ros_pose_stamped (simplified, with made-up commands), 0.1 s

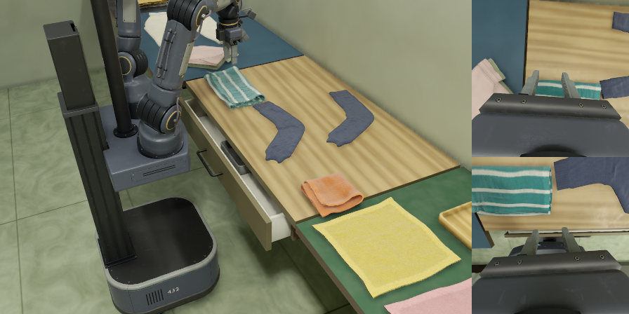R 384 -22 349, 0 0 -100, 6 -100 0, 45. L 530 188 335, 54 -1 -84, -4 -100 -1, 45. Base. Camera -198 -1465 1032, 31 75 -59, 92 -40 -4
right_pose: {position: {x: 0.3845, y: -0.0220, z: 0.3486}, orientation: {x: 0.999, y: 0.032, z: 0.002, w: 0.001}}
right_gripper: {position: 0.0454}
left_pose: {position: {x: 0.5296, y: 0.1880, z: 0.3351}, orientation: {x: -0.960, y: 0.020, z: -0.280, w: 0.001}}
left_gripper: {position: 0.0446}
base: {forward: 0.0000, left: 0.0000, turn_left: 0.000}

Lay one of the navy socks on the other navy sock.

right_pose: {position: {x: 0.3848, y: -0.0222, z: 0.3492}, orientation: {x: 1.000, y: 0.023, z: 0.000, w: 0.000}}
left_pose: {position: {x: 0.5335, y: 0.1872, z: 0.3371}, orientation: {x: -0.959, y: 0.003, z: -0.284, w: -0.001}}
base: {forward: 0.0000, left: -0.0001, turn_left: 0.000}
